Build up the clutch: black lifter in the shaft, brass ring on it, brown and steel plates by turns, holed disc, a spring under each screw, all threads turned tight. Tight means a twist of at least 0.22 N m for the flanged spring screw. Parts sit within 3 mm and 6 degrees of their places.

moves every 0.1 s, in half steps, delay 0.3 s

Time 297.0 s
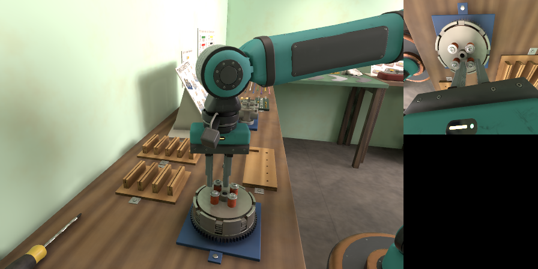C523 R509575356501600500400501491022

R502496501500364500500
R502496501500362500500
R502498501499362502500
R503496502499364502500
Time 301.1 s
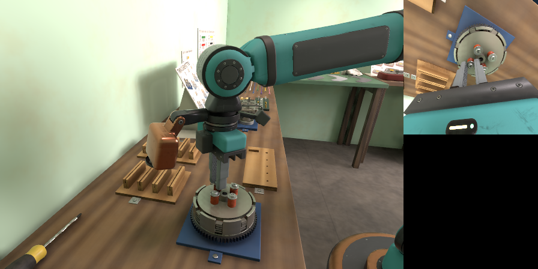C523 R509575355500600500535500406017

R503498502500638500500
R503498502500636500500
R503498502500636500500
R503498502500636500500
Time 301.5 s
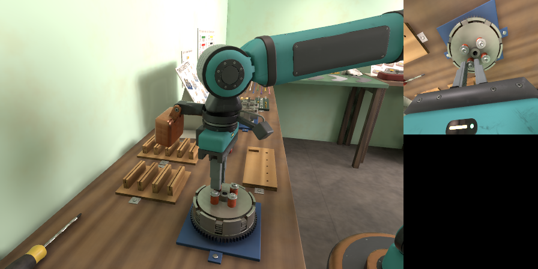C523 R509575356500600500454500411017

R502498501500636500500
R502498501500636500500
R502498501500638500500
R502498501500638500500
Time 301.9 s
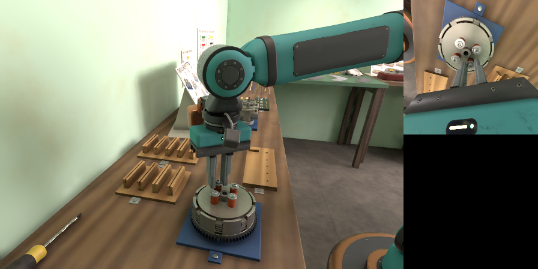C523 R509575356500600500403500474017

R502498501500638500500
R502498501500628500500
R502498501500590500500
R502498501500546500500
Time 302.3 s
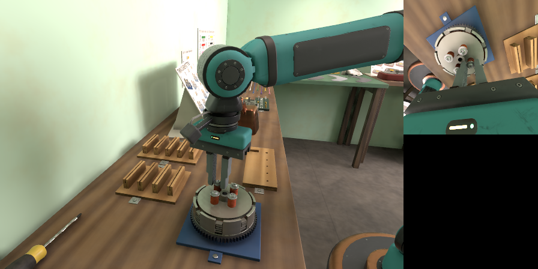C523 R509575356500600500416500555017

hold
hold
hold
R502498501500454500510
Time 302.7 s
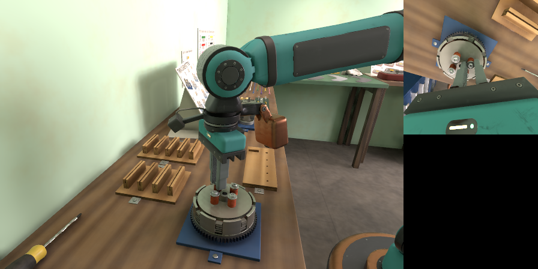C523 R509575356500600500462500592017

R502498501500406500505
R502496501500372500500
R503496502500364500500
R503496502500364500500
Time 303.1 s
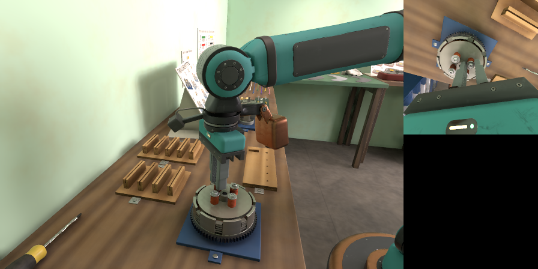C523 R509575356500600500458500591027

R503498502500362500500
R502496501500362500500
R503496499500362500500
R503496499499364502500
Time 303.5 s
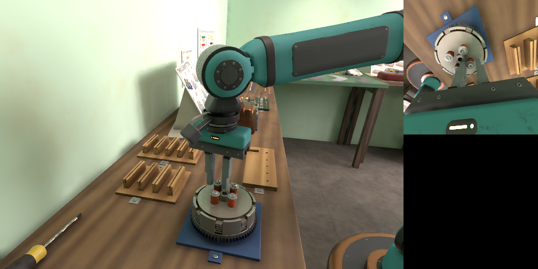C523 R509575356500600500406500533022

R504498500499364502500
R503498502499364502500
R503498502500362500500
R502496501500364500500
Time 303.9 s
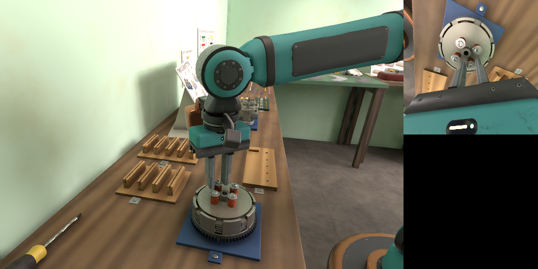C523 R509575355500600500412501452022

R502496501500364500500
R502496501500364500500
R502498501500362500500
R502498501498362499500
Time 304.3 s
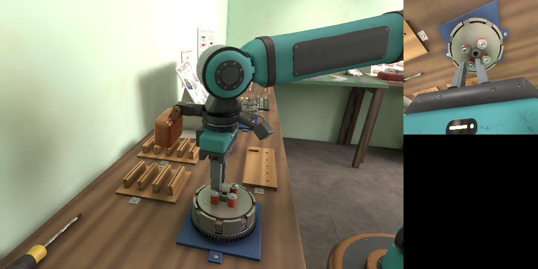C523 R509575356500600500477500403022

R503498502498364499500
R503496502498364499500
R503496502500364500500
R502496501500362500500
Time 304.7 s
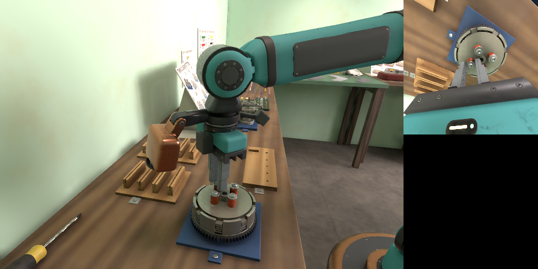C523 R509575355500600501557500418022

R502498501500362500500
R502498501498364499500
R502498501498364499500
R502496501500364500500
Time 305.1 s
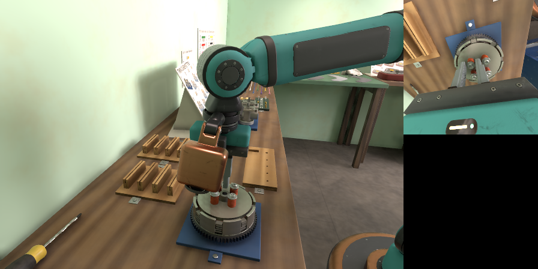C523 R509575356500600501599500486022

R502496501500362500500
R503496499500364500500
R502498501501370498500
R502498501500410500500
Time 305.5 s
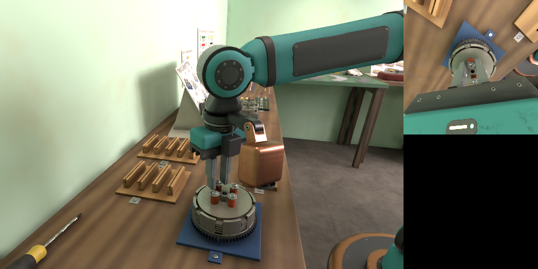C523 R509575356500600500577500564022

R503498502500454500500
hold
hold
hold
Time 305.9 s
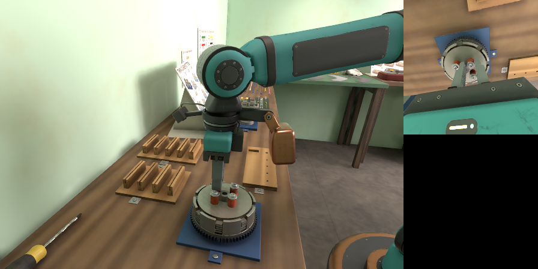C523 R509575356500600500511500599022

R502496501500546500478
R502496501500592500500
R502496501500628500500
R502496501500638500500
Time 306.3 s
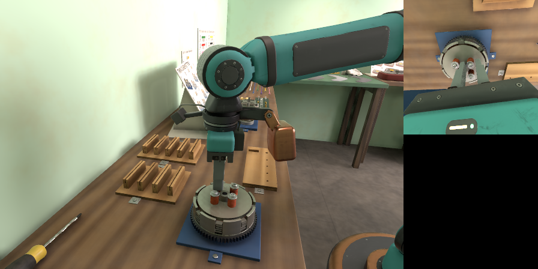C523 R509575356500600500505500600022

R502496501500638500500
R502496501500638500500
R502496501500636500500
R503496502500638500500
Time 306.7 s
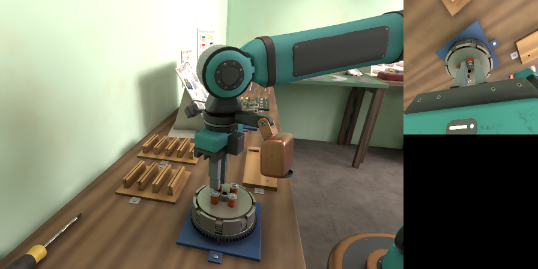C523 R509575355500600500564500577016

R503496502502638501500
R503496502502638501500
R503496502500636500500
R503496502500636500500
